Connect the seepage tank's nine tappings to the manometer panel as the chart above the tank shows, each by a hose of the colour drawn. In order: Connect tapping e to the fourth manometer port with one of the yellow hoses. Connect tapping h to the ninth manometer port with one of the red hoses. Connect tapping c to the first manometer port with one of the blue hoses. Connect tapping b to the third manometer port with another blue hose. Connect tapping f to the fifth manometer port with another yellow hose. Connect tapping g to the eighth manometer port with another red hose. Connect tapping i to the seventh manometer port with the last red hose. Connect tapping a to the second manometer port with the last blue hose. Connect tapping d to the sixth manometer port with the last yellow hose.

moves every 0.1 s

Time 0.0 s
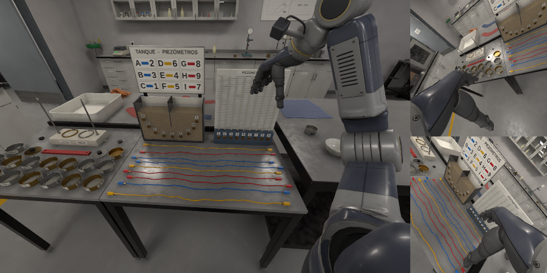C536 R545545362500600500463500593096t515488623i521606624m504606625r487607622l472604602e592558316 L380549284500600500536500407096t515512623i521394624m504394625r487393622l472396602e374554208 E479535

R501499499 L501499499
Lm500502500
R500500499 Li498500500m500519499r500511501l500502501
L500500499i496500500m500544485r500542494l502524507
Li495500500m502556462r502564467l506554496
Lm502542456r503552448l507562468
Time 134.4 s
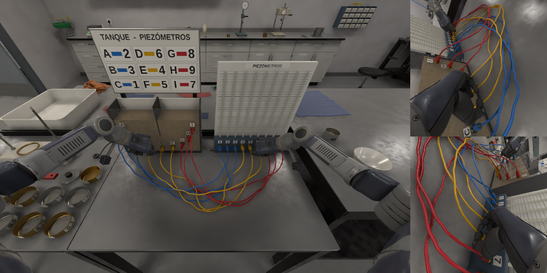C542 R566645379505590544400500510000t519540606i519553609m506546562r490543555l478542551e610586284 L433634369483592535402485491004t517467607i518439608m506457574r490459566l479461559e386574281 E500541

R498498502503506500500
R499498503 L501499499
R500498504
R500499505
R500499505
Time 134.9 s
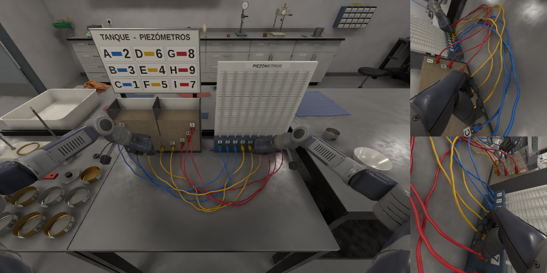C542 R566645382507589545401500514000t519540606i519553609m506546562r490543555l478542551e609586284 L433633369483592535402485491004t517467607i518439608m506457574r490459566l479461559e386574281 E500541

R500499506
R500499509t500515491i503486490r500500501
R500499511t501517489i504484488
R501498512t501519487i504482486
R501498511t502521486i505480485
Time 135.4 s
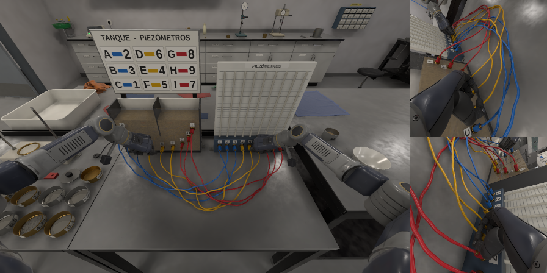C542 R565645385506589545401500514000t520540605i519552608m506546562r490543556l478542551e607586288 L433633369483592536402485491004t517467607i518439608m506457574r490459566l479461559e386574282 E500541

Rt502523484i505479483
Rt502524483i505478482
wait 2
R501498503
R501498499e503496498
R501499498
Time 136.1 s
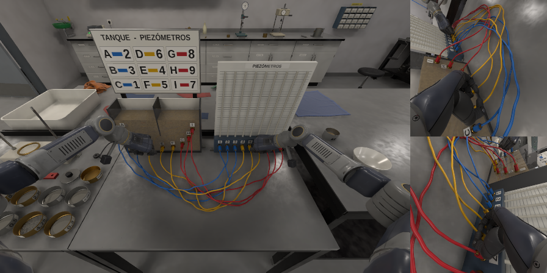C542 R566645384507589546401500515000t519541606i519552608m506546562r490543556l478542551e608586287 L433634369483592535402485491004t517467607i518439608m506457574r490459566l479461559e386574282 E500541

R500499498
R500498498
hold
Rt502520486i505480485r500501499
R500499498t501516489i504484488m500500499r500501498l500501499
Rt500514491i503486490
Rt500509494i502491493m500499502r500499501l500499501
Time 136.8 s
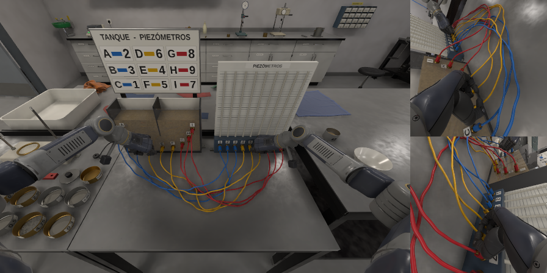C542 R566645383507589545401500514000t519541606i519553609m506546561r490544555l478543550e608585286 L433634369483592535402485491004t517467607i518439608m506457574r490459566l479461559e386574281 E500541

Rt499500498i500500497m500498507r500497506l501498505
Rt498493500i499507499m500498511r500497509l501497508
Rt498492500i499508499r500498506l501498505
Rt499493501i499507500m500500506
Ri499504500r500500502l500500502
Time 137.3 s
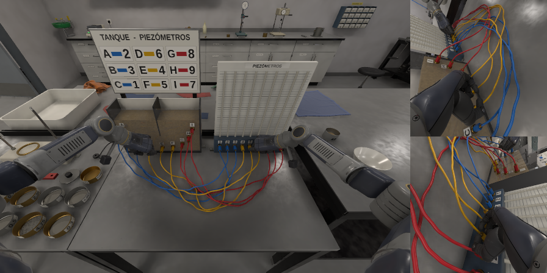C542 R566645383507589545401500514004t517533606i518561607m506543573r490540563l478539557e608585286 L433633369483592535402485491004t517467607i518439608m506457574r490459566l479461559e386574281 E500541

hold
R499499499t500499500r500500502
R500494496i499501501r500500502l501500501
R500488493l501500501
R500481487t500501500i500500501
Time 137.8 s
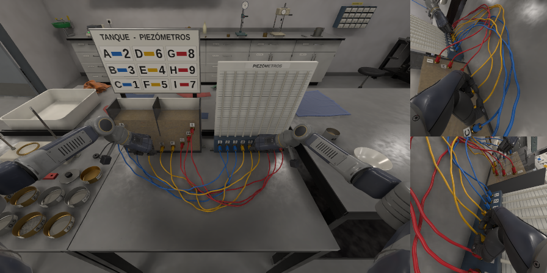C542 R566642382507589545401500514005t517532606i518562608m506543574r490540566l479539559e610584284 L433634369483592535402485491004t517467607i518439608m506457574r490459566l479461559e386574281 E500541

R500477480i500499500
R500477471e518485479
R500480467e518485477
R500488478e511491484
R500496493
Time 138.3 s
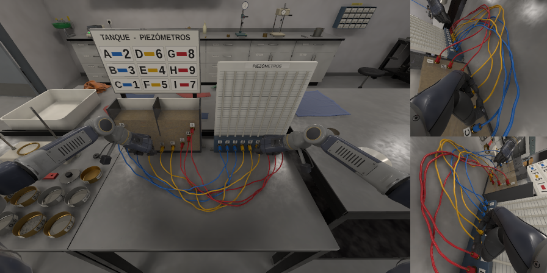C542 R566632369507589546401500515004t517533606i518561608m506543574r490540566l479539559e618577274 L433633369483592535402485491004t517467607i518439608m506457574r490459566l479461559e386574282 E500541

hold
hold
hold
R500499498
R505495492t500491501i499508500 L496492494t500508501i499492500
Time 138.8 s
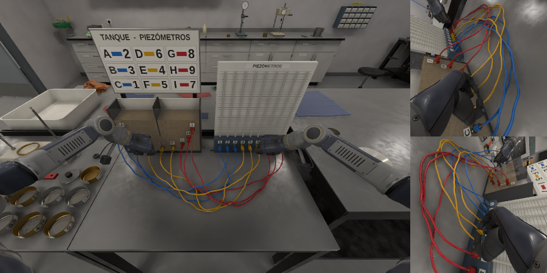C542 R566632368507589545401500514004t517533606i518561608m506543574r490540566l479539559e618577274 L433633368483592535402485491005t517468607i518439608m506457574r490459566l479461559e386574281 E500541

R514488482501501500500t499484502i498517500 L491479488501499499500t499515502i498483500e490489486
R520482475501502500500t497482508i497524511 L486469482503497499500t497518508i497476511e485485477
R522479471502503500500t498481514i498518515 L483465478504496499500t498519514i498482515e484485472
R523480471502504500500t499485514 L481467475504495498500t499516514e485489469
R523481472501505499500i500504506 L479471473504495497500t500510508i500496505e485492462
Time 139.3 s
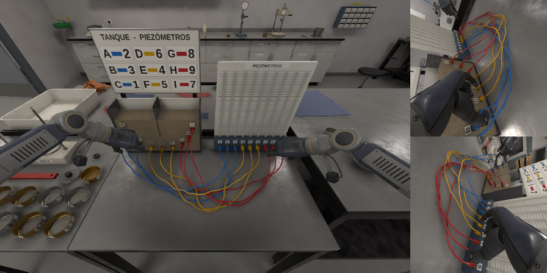C542 R578622355510587548402500520044t515506622i515587623m506543574r490540566l479539559e625573258 L424616358483590540402489483044t515494622i515413623m506457575r490459566l479461559e378567268 E500541

R523481472501505499500i500502502 L477476472505495497500i500498502e487495459
R523480471501504500500 L475481469505495497500e490500457
R523480471501504500500 L474485467504495497500e493504455
R523480471502504500500 L473488466504494498500e496504453
R523481471502504500500 L473490466505494498500e500508453
